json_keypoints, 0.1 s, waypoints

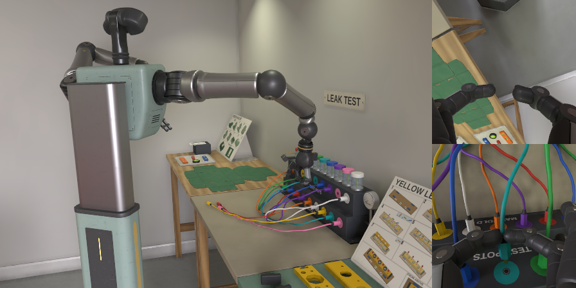R 320 -642 136, 11 13 -99, 80 58 16, 0, tips 0 -11 128, 23 78 145, 0 7 129, -23 78 145. L 432 120 319, 0 0 -100, -10 100 0, 20, tips 0 20 129, 23 -103 129, 0 -18 131, -23 -102 129. Base. Camera -1258 -883 628, 91 35 -20, 35 -94 -4
{"right": {"points": [307.4, -656.9, 254.7, 312.3, -647.7, 134.7, 328.5, -635.8, 138.0], "thumb": [0.0, -11.0, 128.2], "index": [23.0, 78.2, 145.2], "middle": [0.0, 7.1, 129.4], "ring": [-23.0, 77.9, 144.8]}, "left": {"points": [432.2, 120.4, 438.7, 430.4, 140.1, 318.7, 434.2, 100.8, 318.7], "thumb": [0.0, 19.5, 128.6], "index": [23.0, -102.7, 129.1], "middle": [0.0, -17.7, 130.8], "ring": [-23.0, -102.5, 129.0]}, "base": [0.0, 0.0, 0.000]}

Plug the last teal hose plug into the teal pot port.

{"right": {"points": [309.8, -661.0, 254.4, 314.9, -651.9, 134.5, 330.8, -640.2, 137.7], "thumb": [0.0, 1.7, 119.9], "index": [23.0, 78.0, 145.3], "middle": [0.0, -12.0, 116.5], "ring": [-23.0, 78.0, 144.7]}, "left": {"points": [432.7, 119.9, 438.5, 430.8, 140.2, 318.5, 434.7, 99.7, 318.5], "thumb": [0.0, 19.4, 128.6], "index": [23.0, -102.4, 129.6], "middle": [0.0, -18.3, 130.9], "ring": [-23.0, -102.2, 129.4]}, "base": [0.1, -0.1, 0.000]}
